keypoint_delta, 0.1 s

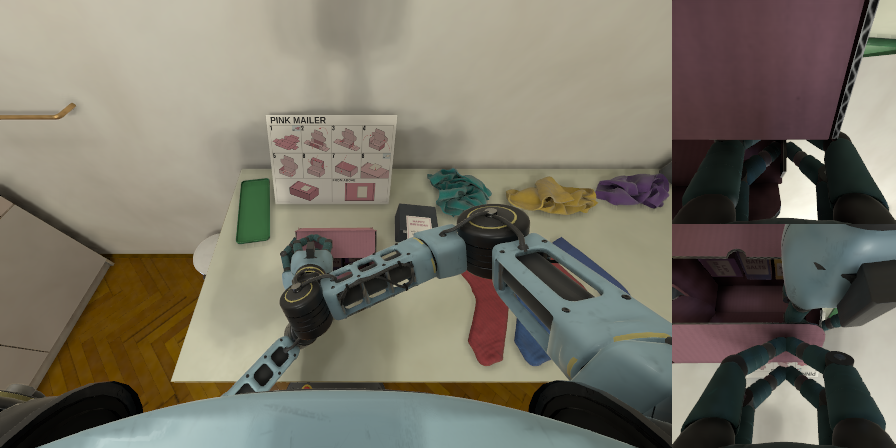R -51 499 293, -3 55 83, -100 0 -3, 0, tips 19 -3 129, 19 7 129, -19 7 130, -19 -3 130. L -101 568 334, -11 -3 99, -99 6 -10, 0, tips 19 7 130, 19 -8 131, -19 -9 130, -19 6 130. Base. Head 0 54. Camera 1466, 0 81 58, 100 0 0

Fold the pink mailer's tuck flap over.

R500501501500500500500500500t500522486i500467477m500467477r500533475 L495498500499501501513502501t500508500i500494500m500494500r500508500 B500500500
